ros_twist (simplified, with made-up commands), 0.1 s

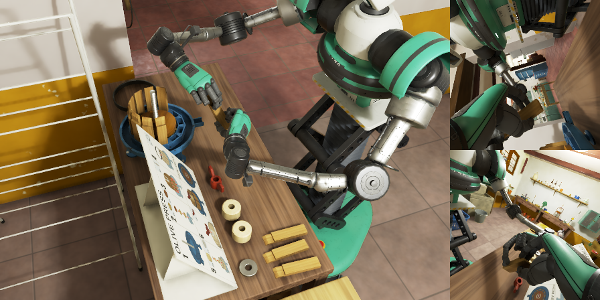R 472 -83 235, -29 28 -92, -17 93 34, 13, tips 15 32 124, 23 60 125, 6 59 126, -10 40 66, -21 39 60. L 453 -57 180, 17 -93 -32, 95 24 -19, 24, tips 16 -27 124, 24 -66 126, 6 -66 126, -10 -43 56, -22 -42 51. Base. Camera 877 710 1018, -33 -59 -74, -88 47 2

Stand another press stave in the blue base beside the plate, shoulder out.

right_twist: {linear: {x: 0.000, y: 0.000, z: 0.000}, angular: {x: 0.00, y: 0.00, z: 0.00}}
right_gripper: {position: 0.000}
right_thumb: {thumb_x: 0.000, thumb_y: 0.018, thumb_z: -0.005}
right_index: {index_x: 0.001, index_y: -0.009, index_z: -0.005}
right_middle: {middle_x: 0.000, middle_y: -0.010, middle_z: -0.005}
right_ring: {ring_x: 0.000, ring_y: 0.000, ring_z: -0.010}
right_little: {little_x: 0.005, little_y: 0.000, little_z: -0.010}
left_twist: {linear: {x: 0.000, y: 0.000, z: 0.000}, angular: {x: 0.00, y: 0.00, z: 0.00}}
left_gripper: {position: 0.009}
left_thumb: {thumb_x: -0.002, thumb_y: 0.046, thumb_z: 0.010}
left_index: {index_x: 0.004, index_y: -0.017, index_z: 0.002}
left_middle: {middle_x: -0.004, middle_y: -0.015, middle_z: 0.015}
left_ring: {ring_x: 0.000, ring_y: 0.000, ring_z: 0.000}
left_little: {little_x: 0.000, little_y: 0.000, little_z: 0.000}
cmd_vel: {linear: {x: 0.000, y: 0.000}, angular: {z: 0.00}}
